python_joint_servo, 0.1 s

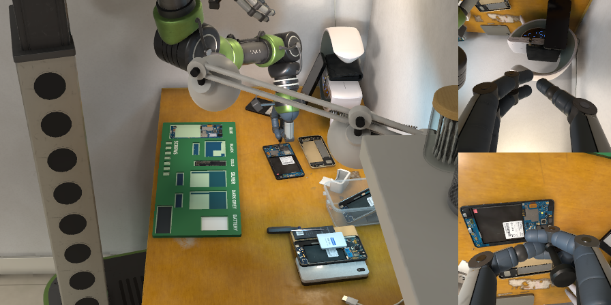R joints -33 8 66 -26 -93 -52, 421 -39 53, 1 14 -99, 3 99 14, 0, tips 0 4 125, 12 -2 128, -12 3 128. L joints -18 -31 128 -46 -57 -60, 439 165 302, 71 -29 -64, 35 94 -4, 4, tips 0 11 146, 12 -10 147, -12 -10 147. Torso joints 792. Base. Camera -116 -1398 1054, 23 78 -58, 96 -28 0
right.servo_j([-0.575, 0.134, 1.149, -0.452, -1.617, -0.907])
right.gripper.move(0.000)
right.move_thumb(0.000, 0.004, 0.125)
right.move_index(0.012, -0.002, 0.128)
right.move_middle(-0.012, 0.003, 0.128)
left.servo_j([-0.318, -0.544, 2.238, -0.800, -0.990, -1.056])
left.gripper.move(0.004)
left.move_thumb(0.000, 0.011, 0.146)
left.move_index(0.012, -0.010, 0.147)
left.move_middle(-0.012, -0.010, 0.147)
torso.move(0.792)
base.move(0.000, 0.000, 0.000)

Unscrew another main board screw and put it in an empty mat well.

right.servo_j([-0.539, 0.166, 1.106, -0.176, -1.803, -0.333])
right.move_thumb(0.000, 0.018, 0.112)
right.move_index(0.012, -0.017, 0.119)
right.move_middle(-0.012, -0.009, 0.120)
left.gripper.move(0.005)
left.move_thumb(0.000, 0.012, 0.146)
left.move_index(0.012, -0.011, 0.147)
left.move_middle(-0.012, -0.010, 0.146)
